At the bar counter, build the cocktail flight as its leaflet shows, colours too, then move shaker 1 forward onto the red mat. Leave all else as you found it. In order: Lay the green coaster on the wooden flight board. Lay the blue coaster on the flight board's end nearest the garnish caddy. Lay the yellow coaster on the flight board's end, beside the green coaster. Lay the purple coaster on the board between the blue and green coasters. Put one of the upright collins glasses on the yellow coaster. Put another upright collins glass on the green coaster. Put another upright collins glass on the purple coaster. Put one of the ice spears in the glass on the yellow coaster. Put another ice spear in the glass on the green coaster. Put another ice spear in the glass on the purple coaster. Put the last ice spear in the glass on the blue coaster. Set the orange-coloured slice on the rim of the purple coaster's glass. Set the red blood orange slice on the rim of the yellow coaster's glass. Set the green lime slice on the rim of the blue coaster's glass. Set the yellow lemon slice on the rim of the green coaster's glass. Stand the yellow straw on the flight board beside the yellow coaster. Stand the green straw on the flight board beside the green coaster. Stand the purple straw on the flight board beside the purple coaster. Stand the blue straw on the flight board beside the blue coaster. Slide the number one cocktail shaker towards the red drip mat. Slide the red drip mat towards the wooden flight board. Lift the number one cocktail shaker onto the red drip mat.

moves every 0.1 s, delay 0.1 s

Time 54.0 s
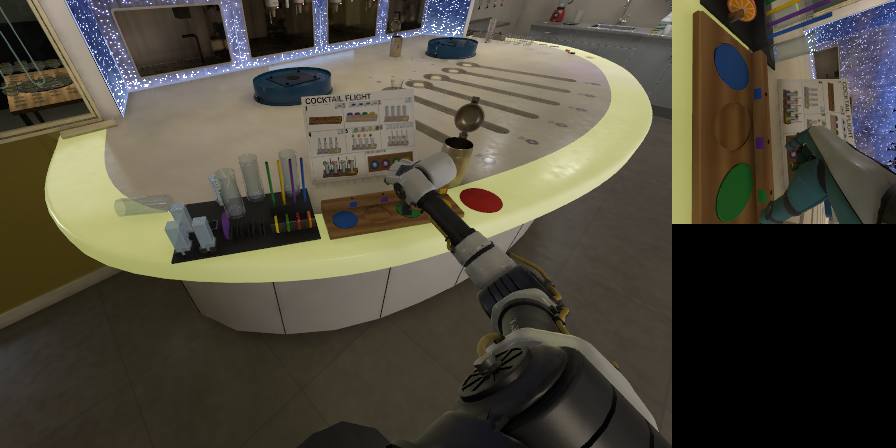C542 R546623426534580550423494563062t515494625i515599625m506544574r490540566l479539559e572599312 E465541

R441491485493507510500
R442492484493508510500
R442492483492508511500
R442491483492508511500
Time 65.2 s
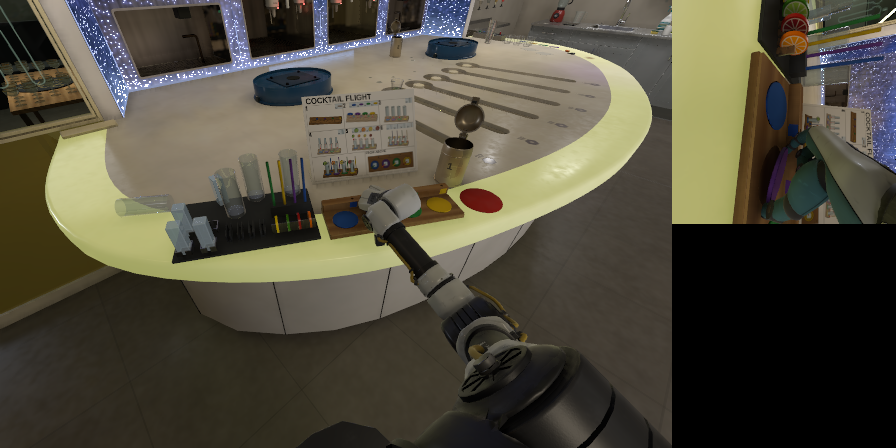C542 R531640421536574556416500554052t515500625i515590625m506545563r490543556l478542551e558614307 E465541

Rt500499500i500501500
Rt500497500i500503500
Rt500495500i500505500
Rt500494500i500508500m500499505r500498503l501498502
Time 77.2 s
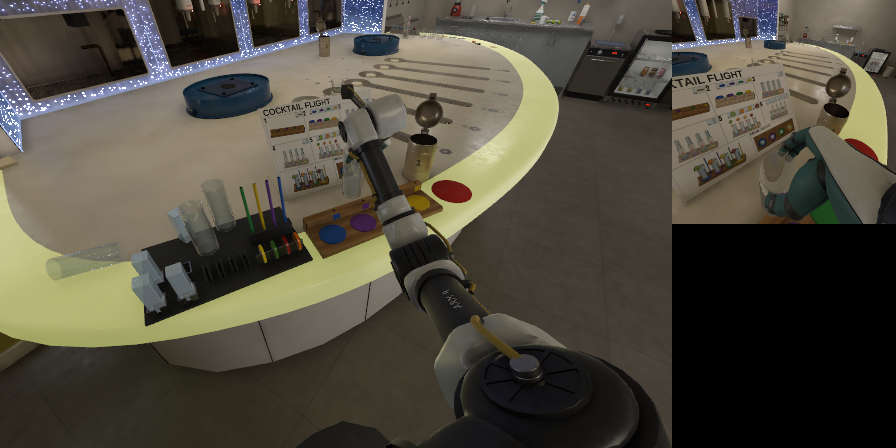C542 R515595430457586526550500586053t516510624i524578625m506578626r490542556l478541551e535596328 E465541

R560499502500510499500
R560499502500510499500
R560500503500510500500
R559500503500509500500
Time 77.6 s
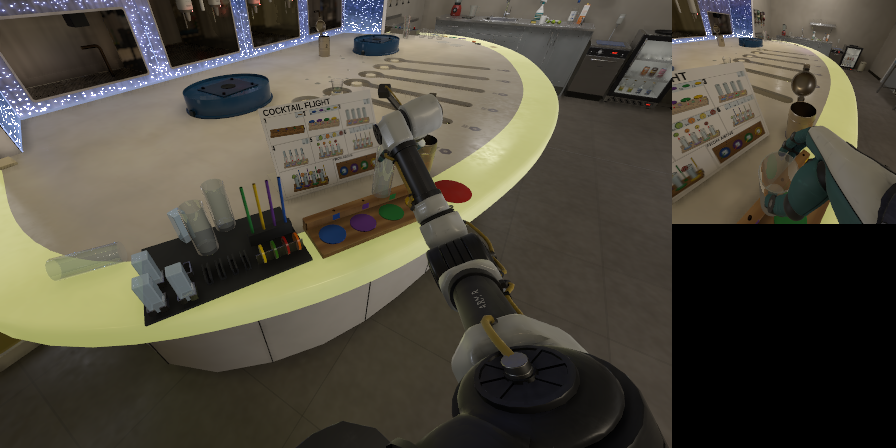C542 R539596432461587531562500578053t516510624i524578625m506578626r490542556l478541551e551594326 E465541

R557500504500508500500
R553500504500508500500
R542501503500507500500
R529502501500505499500t500513499m500493498r500501500
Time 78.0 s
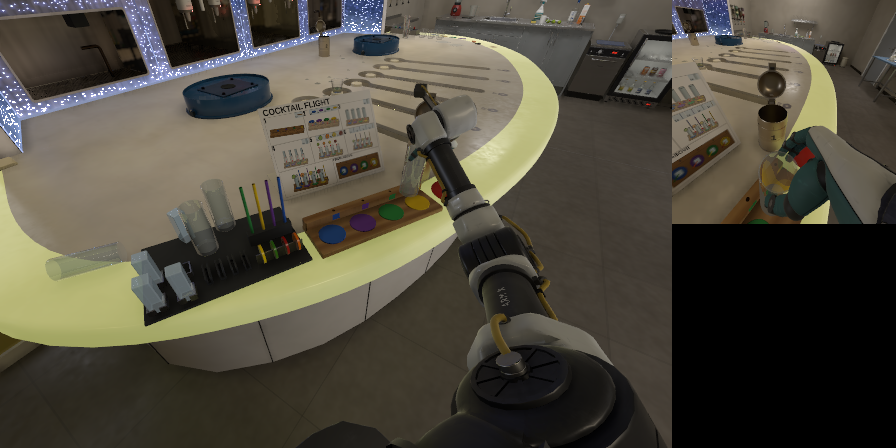C542 R561597434464587535570500571053t516510624i524578625m506578626r490542556l478541551e563589324 E465541

R515506499501503499500
R505509498
R500506498500501500500
hold
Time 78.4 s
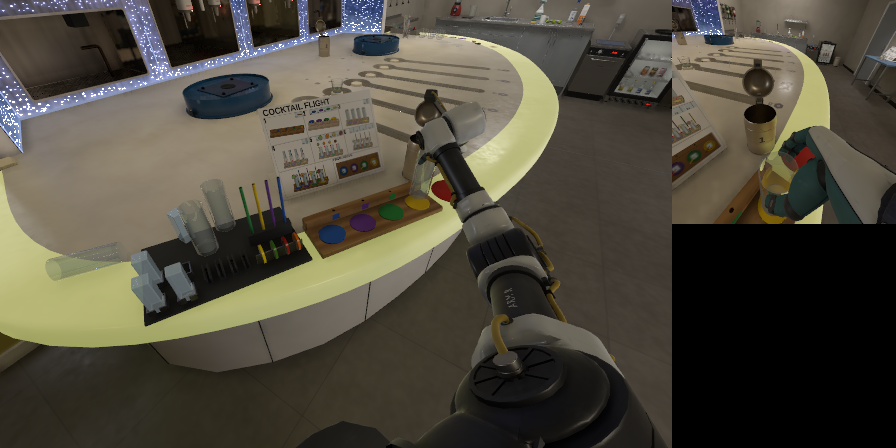C542 R567601435466587537573500568053t515510624i524578625m506577626r490543556l478541551e567588323 E465541

hold
hold
hold
R500498498
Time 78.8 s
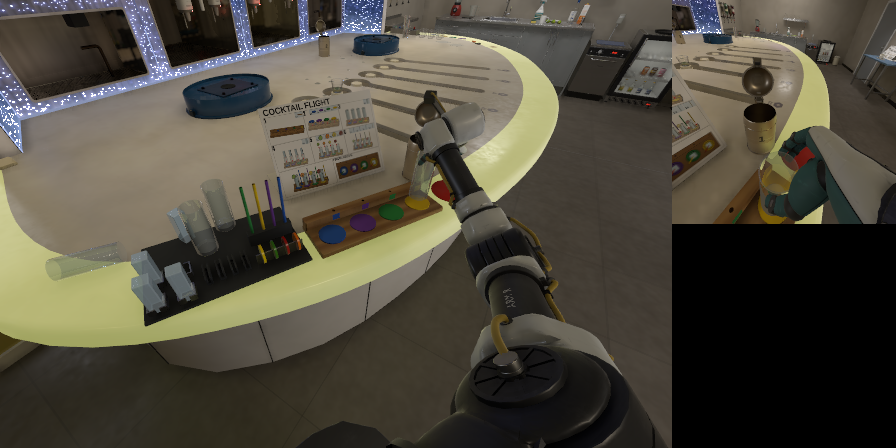C542 R567601435466587536573500568053t515510624i524578625m506577626r490543556l478541551e566588323 E465541

R500499498
R501505498499499501500
R502511499498498502500
R502512499498498502500
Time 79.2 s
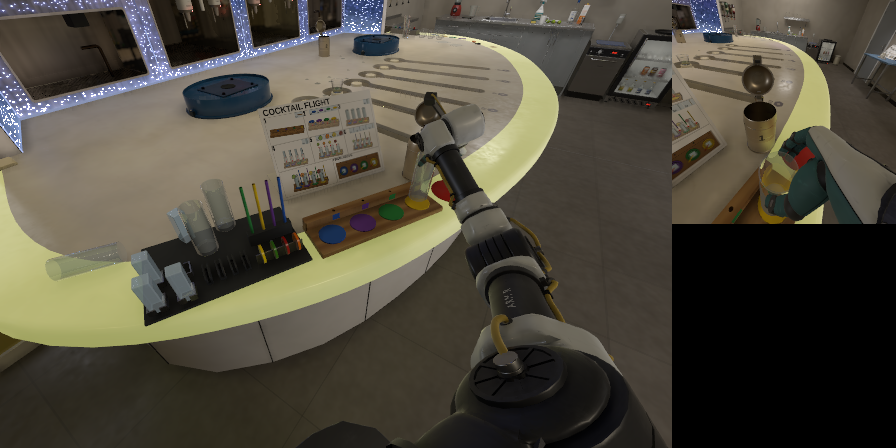C542 R567603435465587535573501569053t515510624i524578625m506577626r490543556l478541551e566588323 E465541

R501509498
R500506497
R500503497t502512499
hold
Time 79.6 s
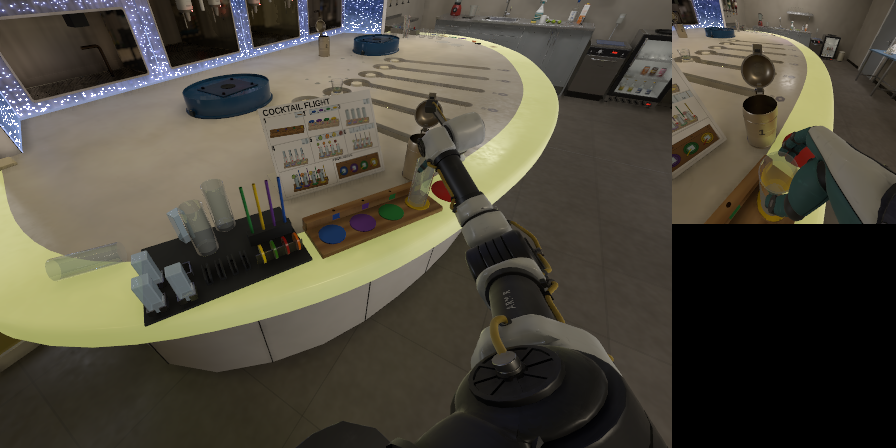C542 R567607435464587534572503570053t515510624i524578625m506577625r490543556l478541551e566589322 E465541

R500499498
hold
hold
hold
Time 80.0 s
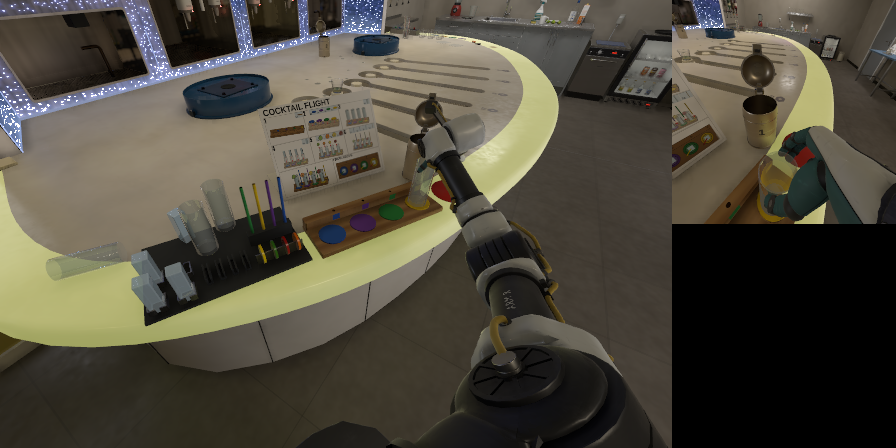C542 R568608435464587534572503570053t516510624i524578625m507577625r490543556l478541551e566589323 E465541

R499499498t500506500i500498500m500497499
Rt499500500i500500501m500500501
Rt500498500i500502500m500502500
Rt500496500i500504500m500504500
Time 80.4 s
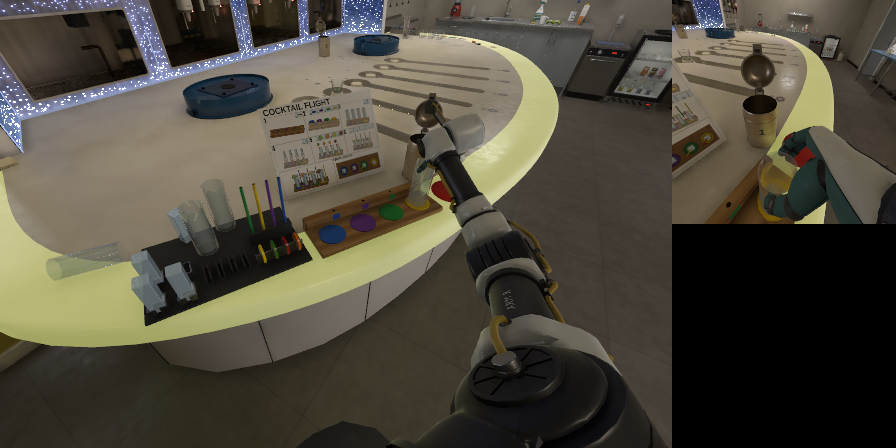C542 R568608435464587534572503570055t516508624i524579626m507578626r490543556l478541551e566589323 E465541

Rt500491500i500512500m500513500r500499502l500499501
Rt499489500i500512500m500513500r500500504l501498505
Rt499494500r500499504l500499504
Rt499501500
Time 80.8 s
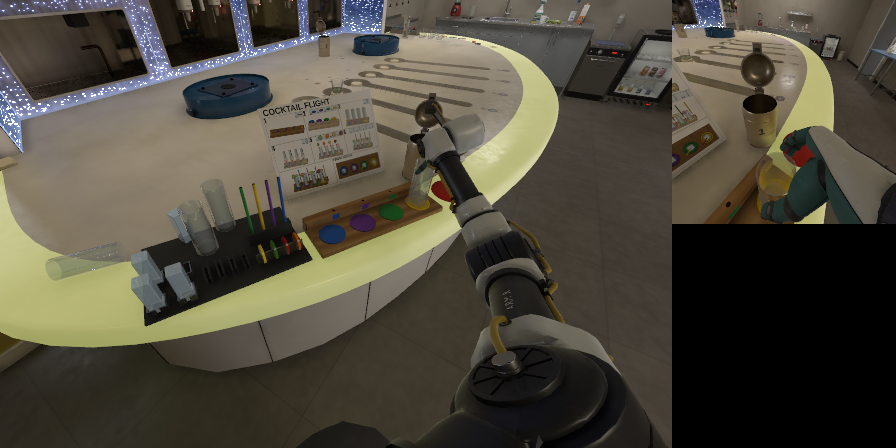C542 R568608435464587534572503570078t515498624i524591626m507591626r490542559l478540554e566589322 E465541

R499491498r500497504l501499504
R499481498t500503500r500499505l501499504
R499474498r500499504l501500504
R498475498500498500500
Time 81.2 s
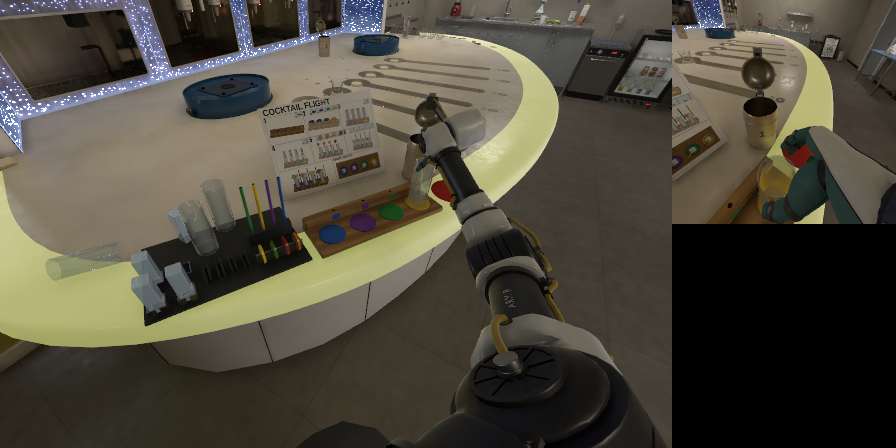C542 R567604435464587534572503570076t515501624i524592626m507592625r490540564l479539558e566588323 E465541

R490479497500497500500r500500501l500500501
R478482496501495500500
R463483494501494500500
R452484492500492500500
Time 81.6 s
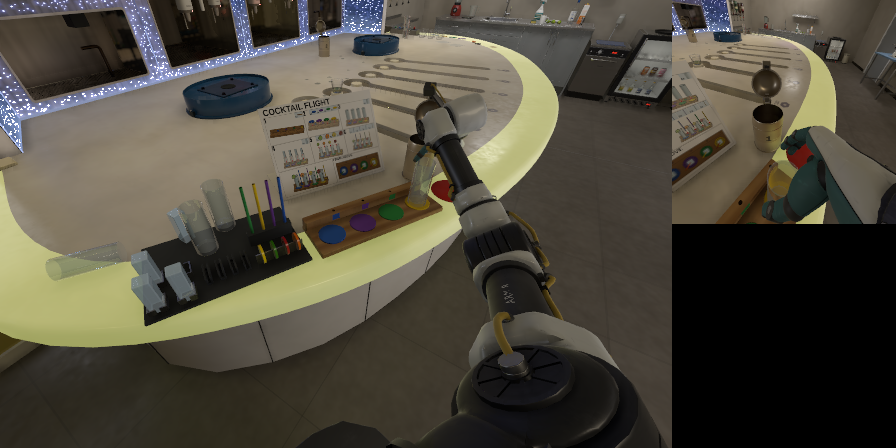C542 R562597434462587532568503573076t515501624i524592626m507592625r490540566l478539560e565586325 E465541

R444485490500492500500
R441486489500492500500
R440488489500492500500
R440490489500491500500
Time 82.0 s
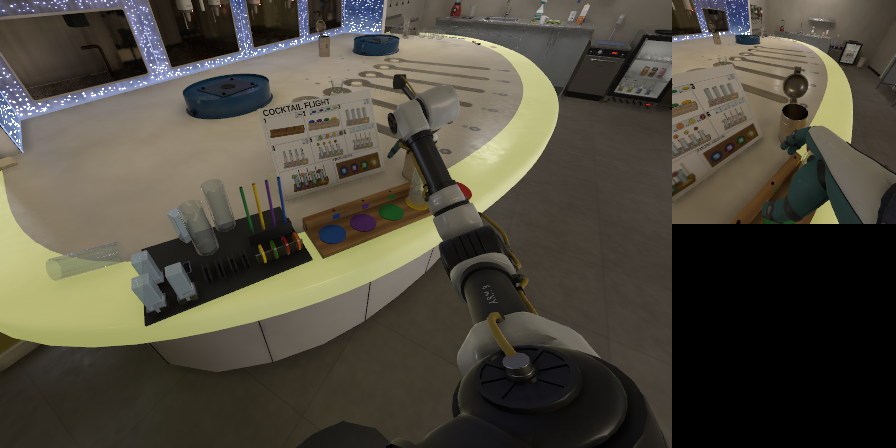C542 R540592431459587528560503580076t515501624i524592626m507592625r490540566l478539560e556590327 E465541

R441492489500491500500
R441493488501491500500
R440494488501491500500
R440496487500491500500
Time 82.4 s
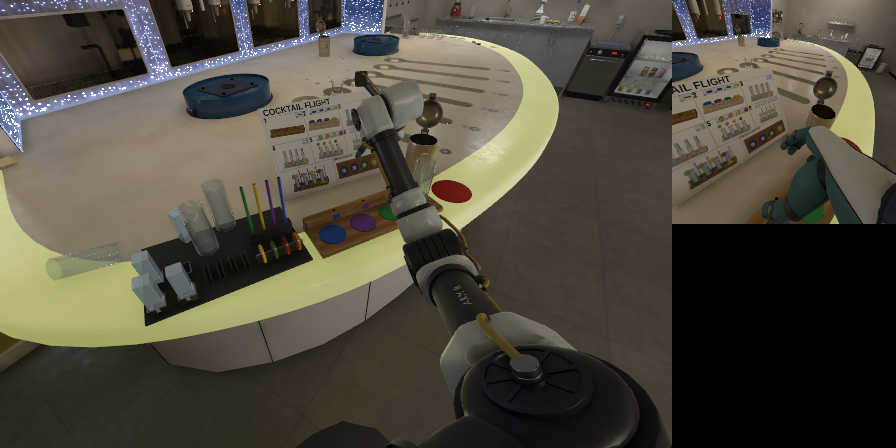C542 R517589427456587524550502586076t515501624i524592626m507592625r490540566l478539560e541593329 E465541

R441497488500492500500
R441498487500491500500
R440499487501491500500
R441500487501491500500
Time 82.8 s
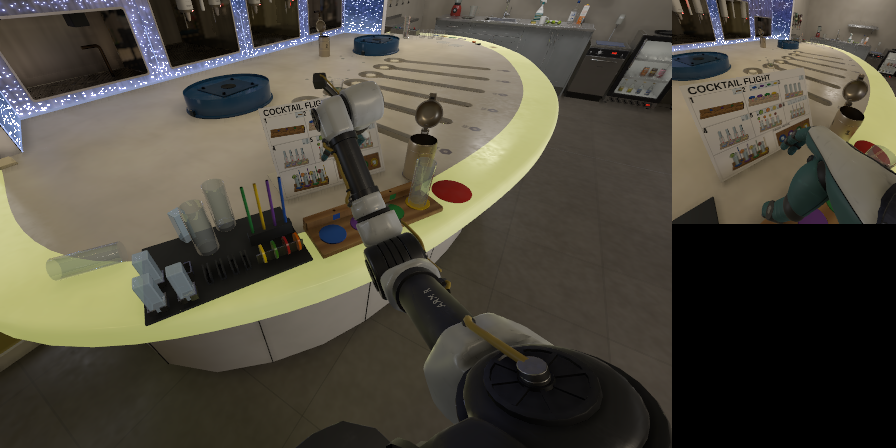C542 R494589423454587518540502592076t515501624i524592626m507592625r490540566l478539560e524595328 E465541

R441500487501492500500
R441500488500492501500
R441500488500492501500
R441500488500492500500
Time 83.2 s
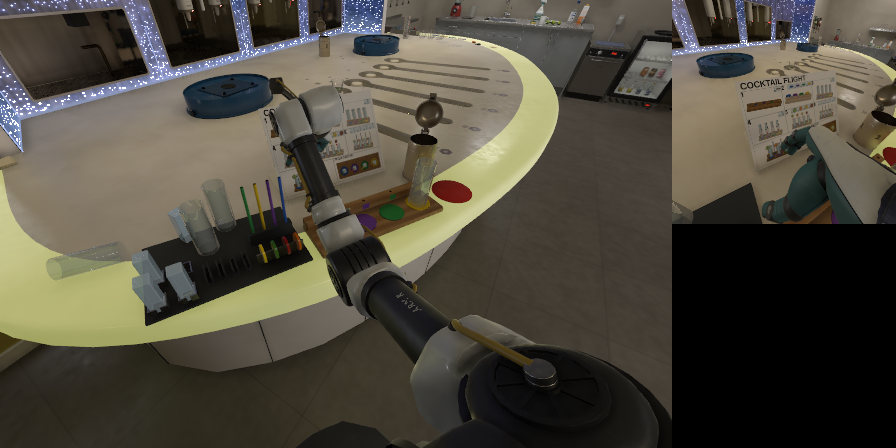C542 R470589419452586514529501596076t515501624i524592626m507592625r490540566l478539560e508595325 E465541

R441500488501492500500
R441500488501492500500
R441500488501492500500
R440499489501493500500
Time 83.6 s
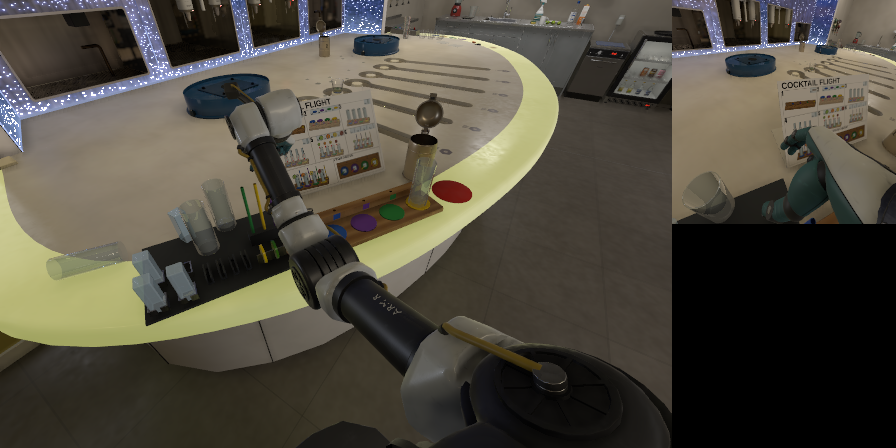C542 R447590415451587509518501598076t515501624i524592626m507592625r490540566l478539560e494590321 E465541

R441499489500493500500
R443499490500493500500
R452499491501493501500
R464500493501494501500
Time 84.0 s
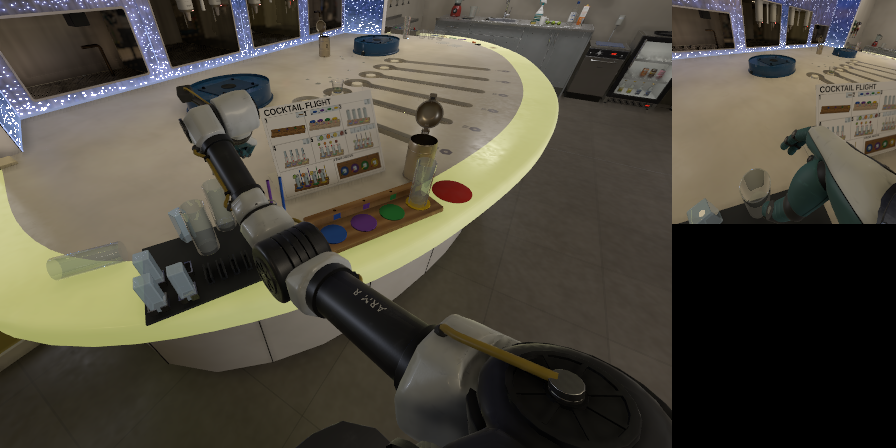C542 R424591411450587503508501600076t515501624i524592626m507592625r490540566l478539560e482580318 E465541

R479503495501496501500
R490507497500497500500
R497509498500499500500
R500505499
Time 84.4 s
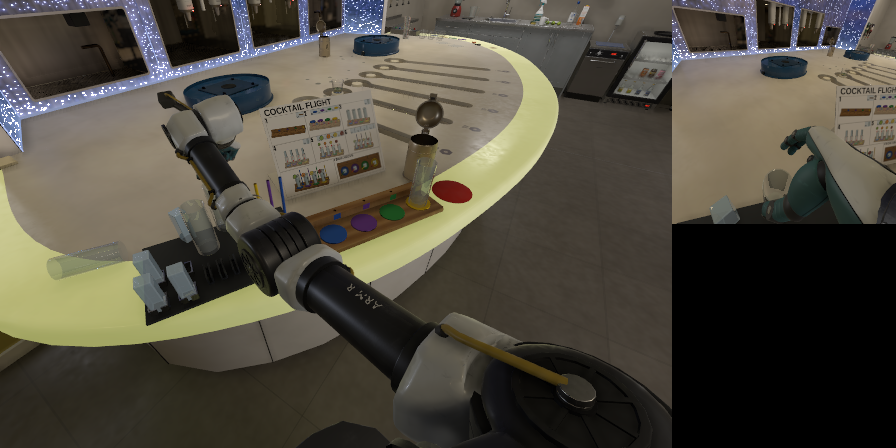C542 R416593410450587501503501600076t515501624i524592626m507592625r490540566l478539560e479575317 E465541

hold
hold
hold
hold
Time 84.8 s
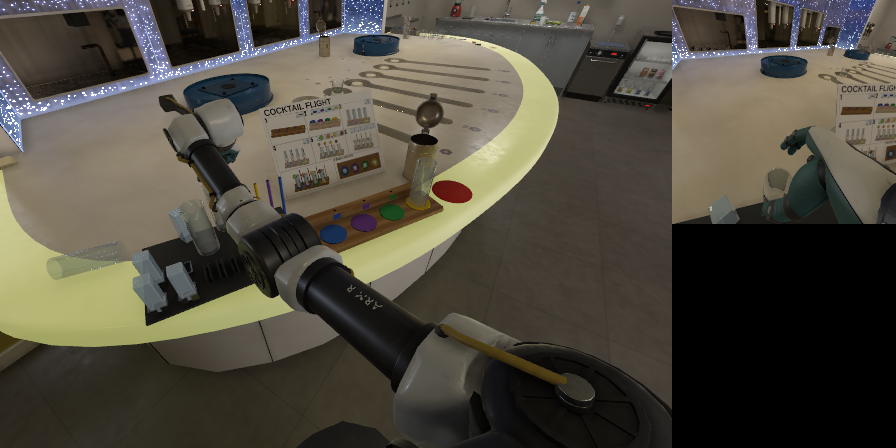C542 R416594410450586501503500600076t515501624i524592626m507592625r490540566l478539560e479575317 E465541

R500508498
R500519497501500500500
R499529497
R499529498
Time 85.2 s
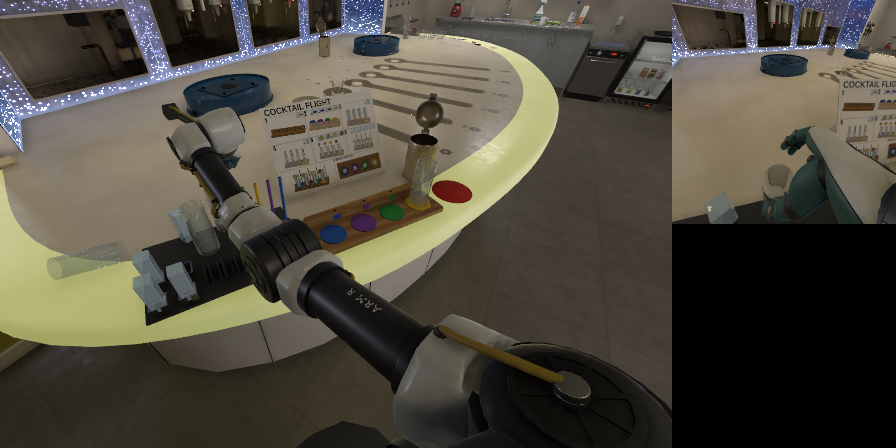C542 R416600410450586502503500600076t515501624i524592626m507592625r490540566l478539560e479577316 E465541

R499527498
R500521498
R500511498
hold
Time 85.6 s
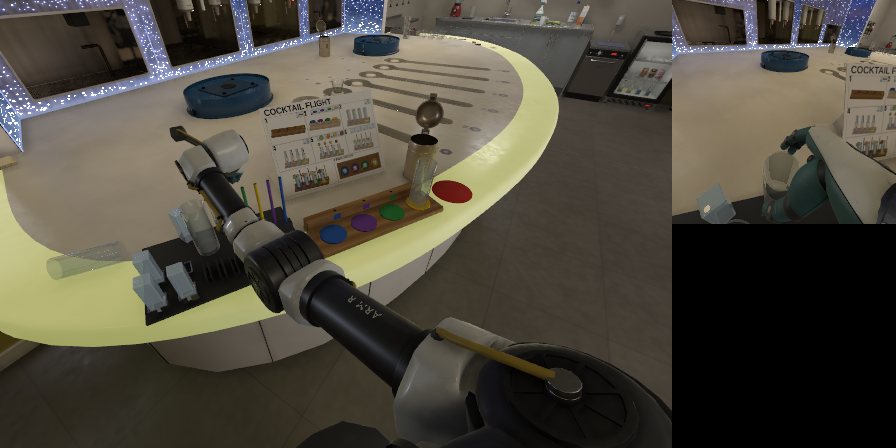C542 R416610410450586502503500600076t515501624i524592626m507592625r490540566l478539560e480582315 E465541

hold
hold
Rt500512500i500489500m500488500
hold
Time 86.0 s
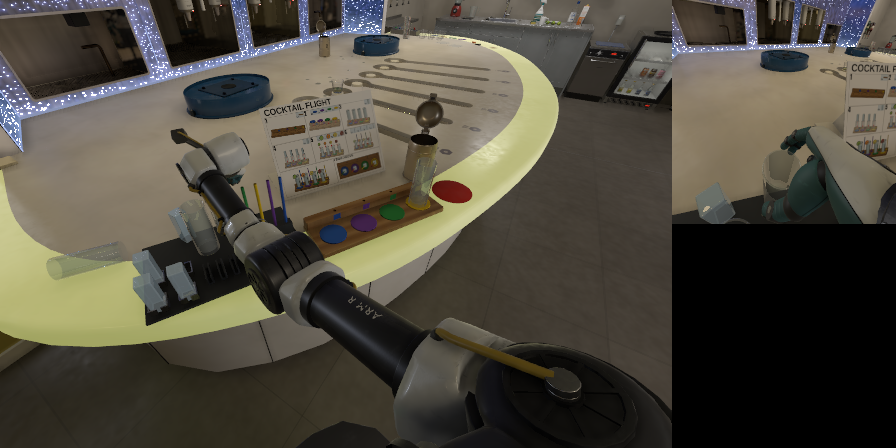C542 R416610410450586502503500600075t515502624i524592626m507592625r490540566l478539560e480582315 E465541

Rt500511500i500490500m500488500
Rt500509500i500494500m500502500
Rt500501500i500500499m499499500l501500499
Rt500505500i499499500m499496499r500500498l501500498
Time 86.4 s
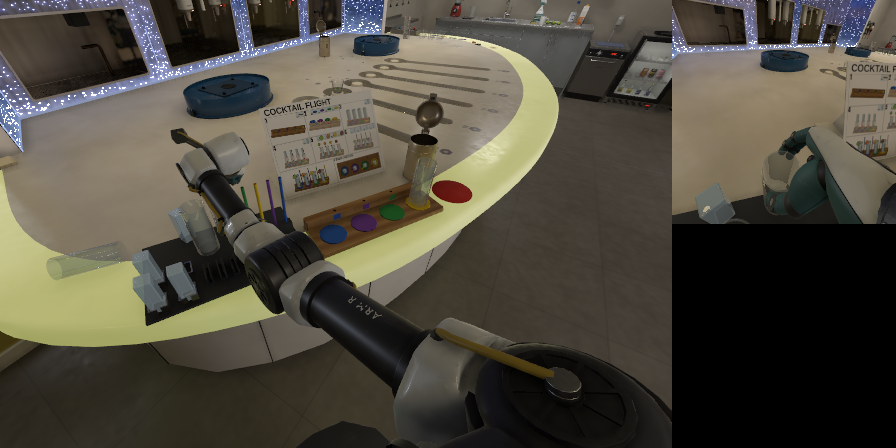C542 R416610410450586502503500600055t515513625i524581626m507583626r490540566l478539560e480582315 E465541

Rt501508499i499496499m500492498r500500497l501500497
Rm500494499r500500497
Rt500511499i500493500m500492499r500500497l501500497
Ri500494500r500500497
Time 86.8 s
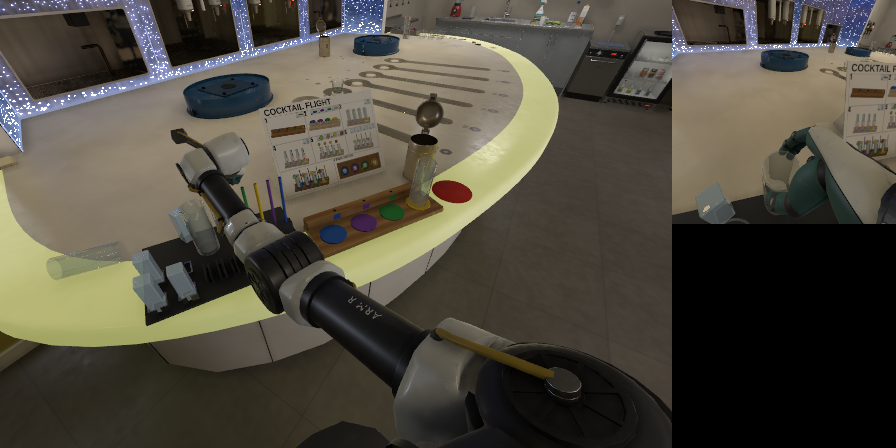C542 R416610410450586502503500600053t515513625i523581625m506581625r490540563l479539557e480582315 E465541

Rm500492499r500500497l500500498
Rt500512499r500500497l500500498
hold
R500497498r500501498l500501498
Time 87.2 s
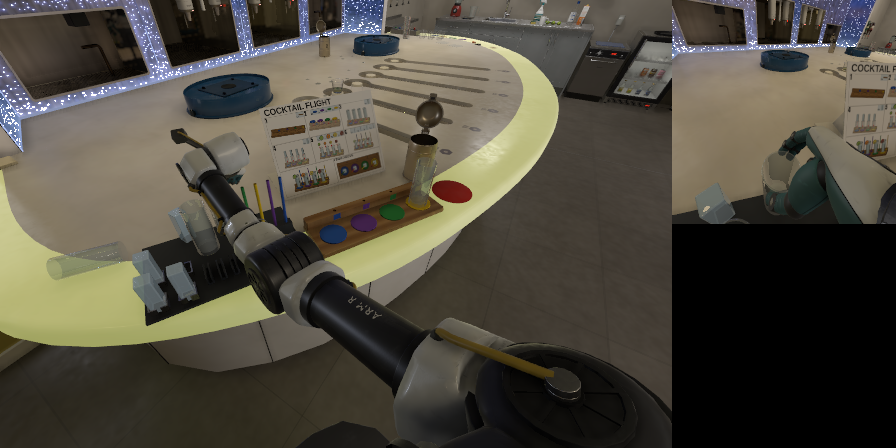C542 R416610410450586502503500600053t515513625i524580625m506581625r490540559l479539554e480582315 E465541

R500490498
R501482498
R508478500501502500500r500501499l500501499
R518479502500504500500
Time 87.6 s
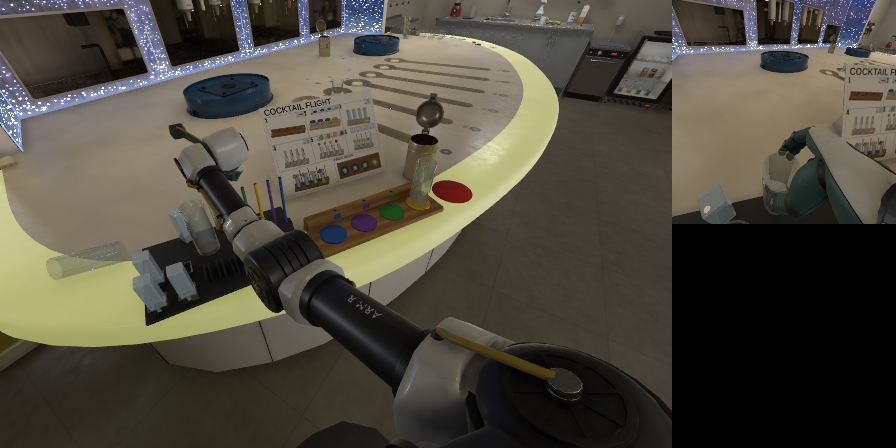C542 R416607410450586502503500600053t515513625i524580625m506581626r490541558l479540552e480582315 E465541

R533480505500506500500
R544478508500507500500r499501499l500501499
R553479509500508499500
R557480509500509499500
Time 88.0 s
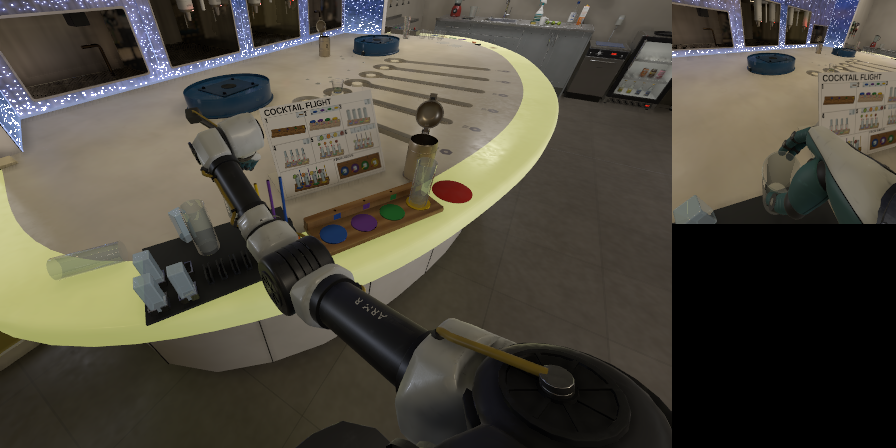C542 R430600413450586506512499599053t515513625i524580625m506581626r490542557l478542551e484586316 E465541

R559483507500510500500
R560485507500510500500
R561488506500510500500
R561491506500511500500
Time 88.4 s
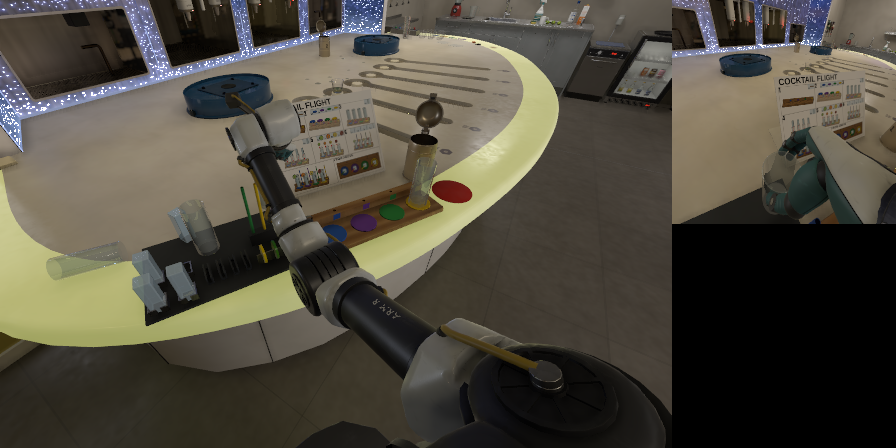C542 R453594416452587513525499597053t515513625i524580625m506581626r490542556l478542551e494592320 E465541

R561494505500512500500
R561495504500512499500
R561497503500511499500
R562499503500511500500
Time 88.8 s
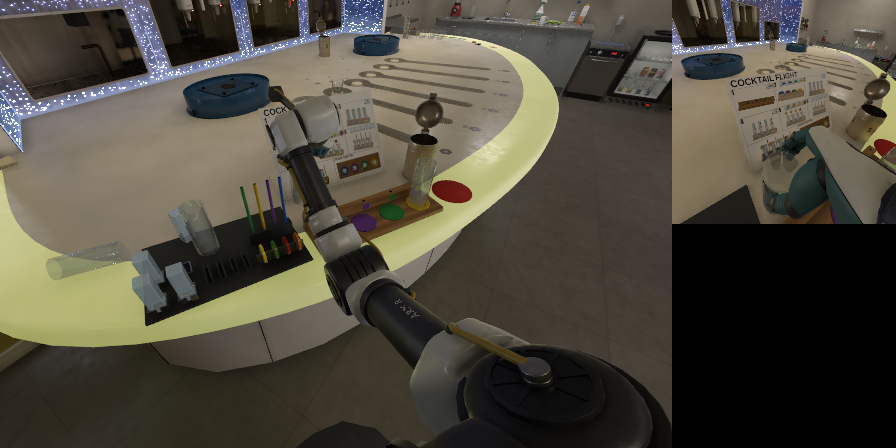C542 R477593419454587521540499592053t515513625i524580625m506581626r490542556l478542551e507598323 E465541

R561501502500512500500
R562501502500512500500
R561502501500511499500
R561502501500511500500
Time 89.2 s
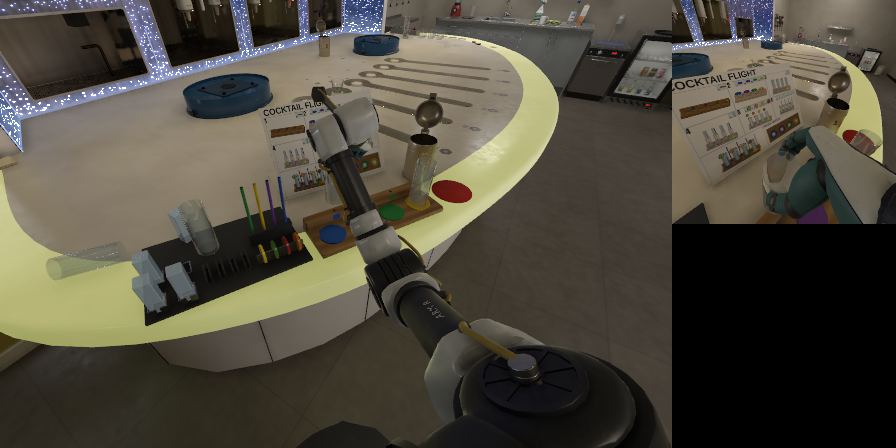C542 R502594421458586527554500584053t515513625i524580625m506581626r490542556l478542551e525601324 E465541

R560503500500510500500
R561503500500510500500
R560503500500509499500
R557502500500509499500
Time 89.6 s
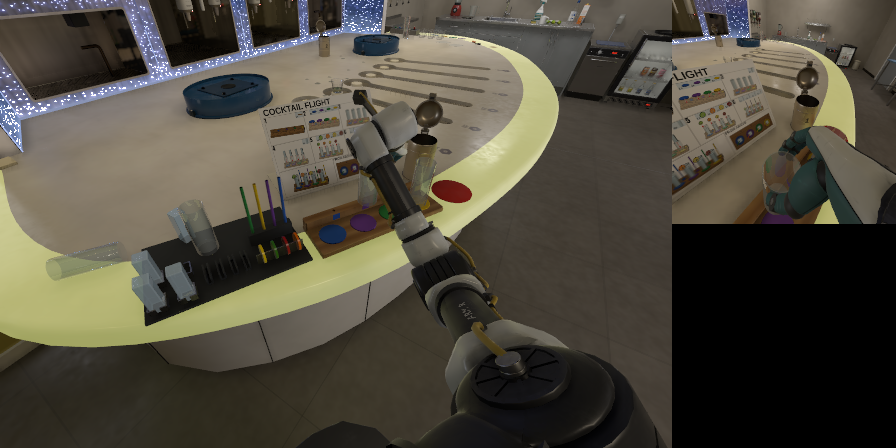C542 R526596422462586533565499576053t515513625i524580625m506581626r490542556l478542551e546601323 E465541

R546502500500508500500
R533502500500507500500
R518506499
R506509499
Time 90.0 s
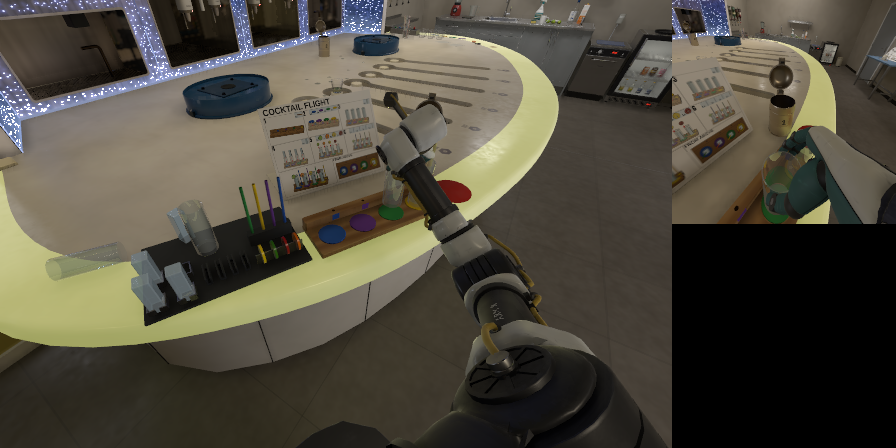C542 R542598422466587537572499569053t515513625i524580625m506581626r490542556l478542551e562597320 E465541

R500508498500501500500
hold
hold
hold
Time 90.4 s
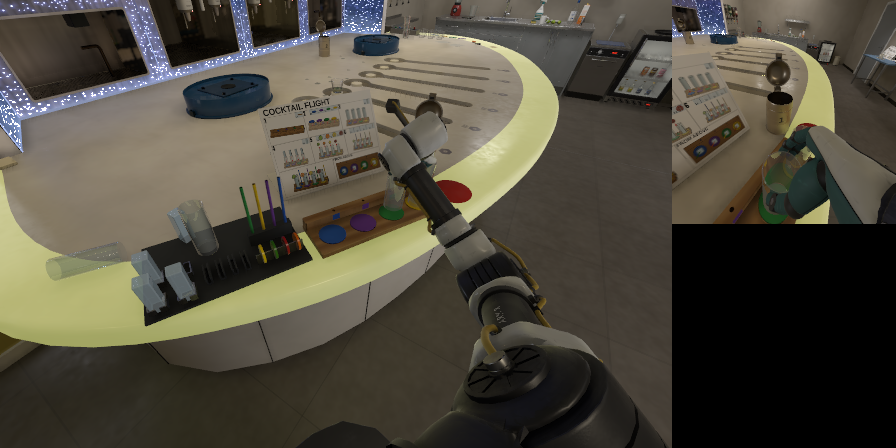C542 R543601422466587537573500568053t515513625i524580625m506581626r490542556l478542551e564598318 E465541

hold
hold
hold
hold
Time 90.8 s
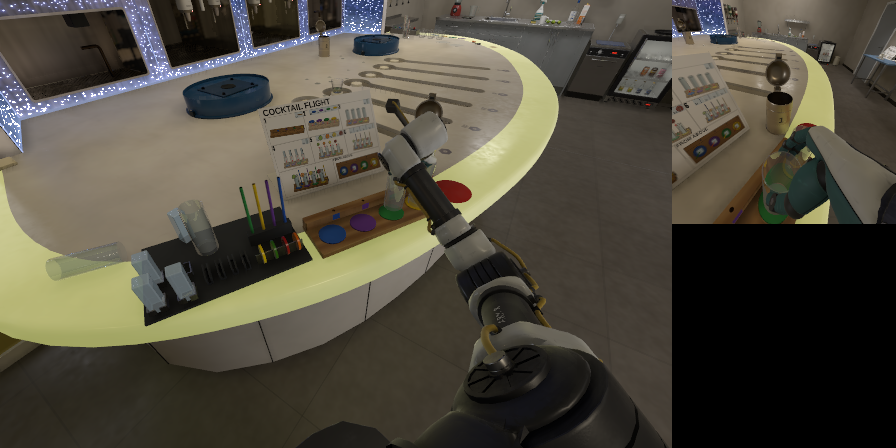C542 R543601422466587537573499568053t515513625i524580625m506581626r490542556l478542551e564598318 E465541

R499496499
hold
hold
R500498498t502512499r500501499
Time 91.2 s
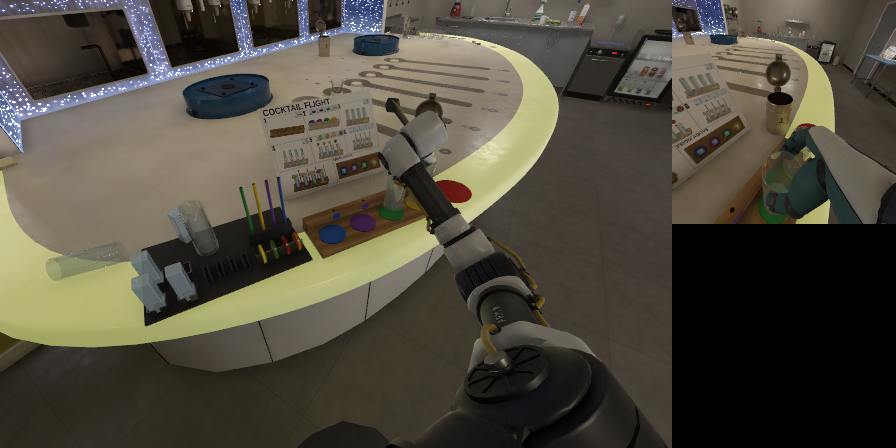C542 R543601422466587537573500568053t515513625i524580625m506581626r490542556l478542551e563598319 E465541

hold
R500501499499499500500
R499506501498499500500
R498510501497499500500
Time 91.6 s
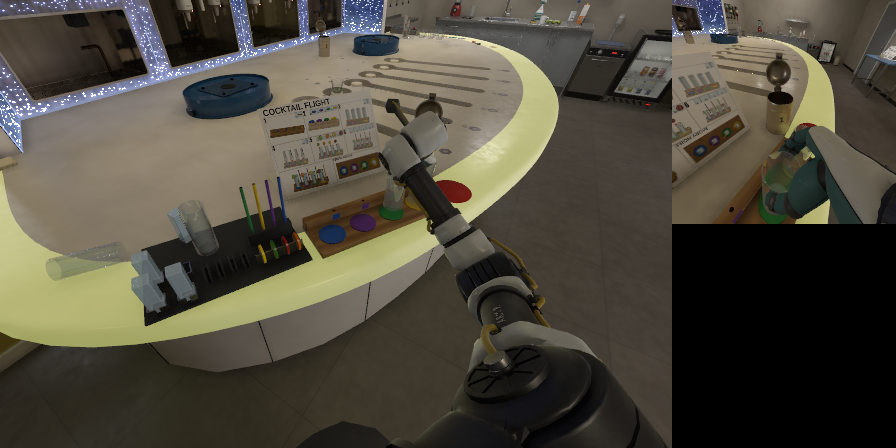C542 R543602423466587536573500569053t516512625i524580625m506581626r490543556l478542551e563598319 E465541

R498510500
R499507499
R500505498
R501502498
